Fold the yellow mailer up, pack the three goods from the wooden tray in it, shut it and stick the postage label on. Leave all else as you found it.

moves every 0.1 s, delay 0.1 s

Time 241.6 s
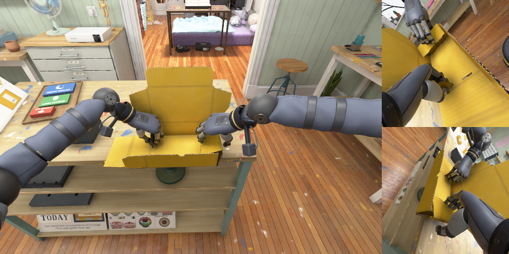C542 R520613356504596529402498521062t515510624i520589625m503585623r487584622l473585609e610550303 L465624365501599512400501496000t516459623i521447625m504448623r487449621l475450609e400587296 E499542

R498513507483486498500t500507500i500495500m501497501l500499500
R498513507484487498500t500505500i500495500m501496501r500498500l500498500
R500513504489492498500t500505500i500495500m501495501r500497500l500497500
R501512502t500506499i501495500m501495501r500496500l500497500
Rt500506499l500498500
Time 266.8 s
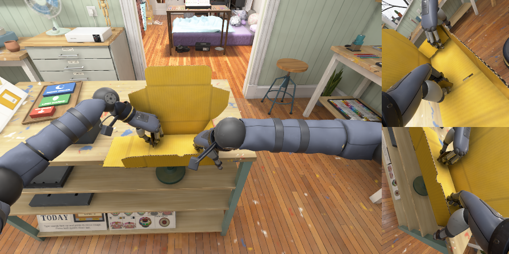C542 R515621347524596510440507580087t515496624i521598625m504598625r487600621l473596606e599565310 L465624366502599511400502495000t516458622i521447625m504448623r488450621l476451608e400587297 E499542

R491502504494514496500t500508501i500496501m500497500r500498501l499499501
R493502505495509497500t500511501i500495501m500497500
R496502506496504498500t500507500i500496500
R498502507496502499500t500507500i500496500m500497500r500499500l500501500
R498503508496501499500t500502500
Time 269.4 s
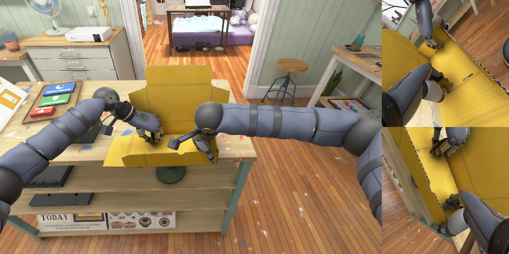C542 R514621349533594491457523587051t515514625i521579625m504580625r488597622l477590608e587563315 L465624366502599511400502495000t516458622i521447626m504448623r488450621l476451608e401587297 E499542

R504503505t500496500i500505500m500503500
Rm500504500r499500500l495499501
Rt500497500i500502500m500502500r499488500l496497501
Rt500497500i500502500m500502500l497493502
Rr499486499l495494501
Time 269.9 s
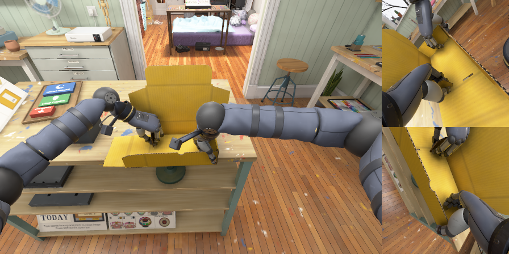C542 R515621349533594491457523587058t515511625i521583625m504584625r488597621l478592608e588563315 L465624366502599511400502495000t516458622i521447626m504448623r488450621l476451608e401587297 E499542

Rr499487500l494496501
R503504504499502499500r499487500l493496501
Rr498488500l493496501
Rl492496501
hold
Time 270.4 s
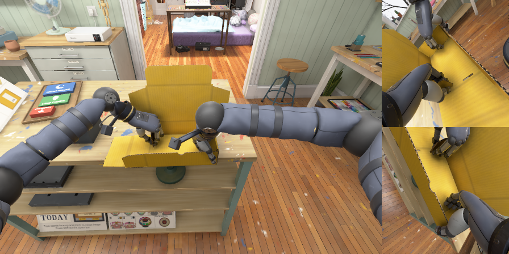C542 R514621349533594491457524587061t515509625i521585625m504585625r488585621l476588608e588563315 L465624366502599511400502495000t516458622i521447626m504448623r488450621l476451608e401587297 E499542

R501502504499500500500l493498501 L500503504499500500500
hold
Rr499497500l494498501
R502501499500502500500r500505501l494498501
Rr501507501
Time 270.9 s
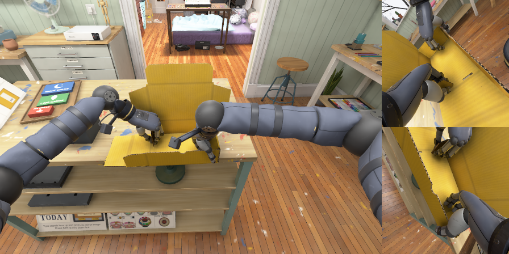C542 R514621349533594491455524586061t515509625i521585625m504585625r486578621l471588609e587563314 L465623365502599511400503496000t517458622i522446626m504448624r488450621l475451608e401587295 E499542

R501502500r501506500l496495501 L498506499
R503502500500503500500 L496515498498499502500
R505503499500504500500l498495501 L493524496497498503500t505463477r501505498l500501500
R505503500500504499500r500501500 L493526495l498501500
R505504502l498493502 L494526496496499503500
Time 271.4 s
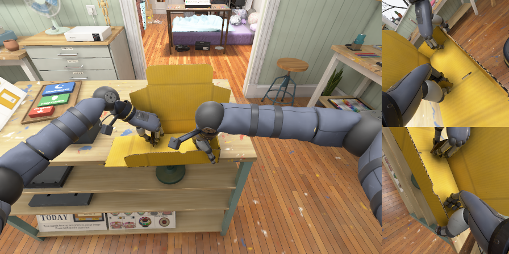C542 R514621349533594491457523587061t515509625i521585625m504585625r487585621l470590608e588563314 L465624366502599512400502495000t516458622i522447626m504448624r487449621l474450609e401587296 E499542

Rl498492502
R503503502
R503504501499502500500t500498500i500502500m500503500r500502500l498492502
R504504501501500502500l497492503
R505504500502497503500t500497500i500503500m500503500r500503500l496497501
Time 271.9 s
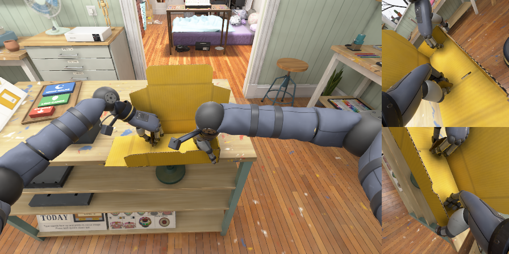C542 R515621349534594491458523588062t515509625i521585625m504585625r487586622l472590609e587563315 L465624366501599512400502495000t516458622i521447625m504448624r488449622l473450609e400587296 E499542

R507504499503495503500t500497500i500503500m500503500r500503500l496495501
R507503500504494504500t500497500m500502500l496496500
R508504501503491505500l496496500
R510504503503487506500l495498500
R511504505503485506500l495499499
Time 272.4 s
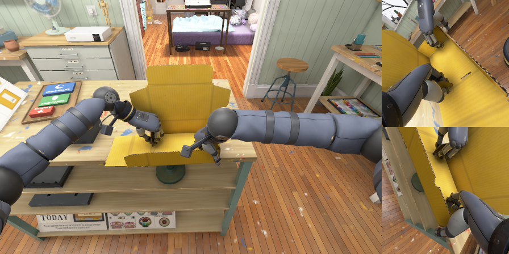C542 R517621349527596502445514582069t515505625i521589625m504589625r487590622l474587610e596565311 L465624366501599512400502495000t516458622i521447625m504448624r488449622l473450609e401587296 E499542

R511505507502485506500t500503500i500497500m500497500r500497500l496501499
R510505509500485505500t500507500i500495500m500498500l497503499
R509504511498485504500t501518499i500490500m500495499r500495500e516497489
R507504512497485504500t502531495i500483499m500491499e511497492
R507504512498485504500t503535491i500480497m500487498r500494500l496501500e509498493
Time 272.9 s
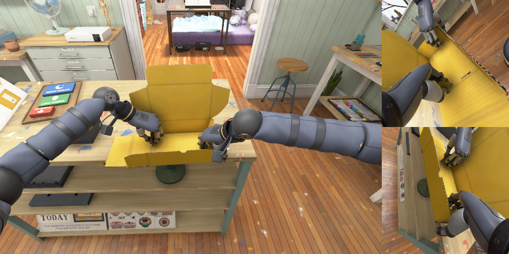C542 R520622351516598512422505562058t515512625i521583625m504587625r487587622l477587609e607566304 L465624366501599512400502495000t516458622i521447625m504448624r488449622l473450609e400587296 E499542

R506503510498487503500t499491501i500503501m500497501l496500500
R503502510497490503500t500485502i500508501m500499501r500492500l497489500
R501503510497491503500t499481502r500491500l496488499
R502503509497491502500t500496500i500499500m500497500r500489500l496486497
R503502508497491502500t500503500r500491500l494495497
